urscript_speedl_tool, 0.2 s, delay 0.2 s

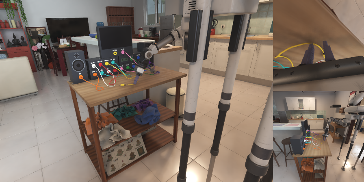R -26 380 1076, -41 91 3, -6 0 -100, 26. Base. Camera 1209, -2 39 92, 100 5 0

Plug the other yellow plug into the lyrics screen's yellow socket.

speedl(in_tool([-0.003, 0.002, -0.027, 0.06, 0.01, -0.03]), a=5)
rq_move(195)
set_base([0.000, 0.000, 0.00])
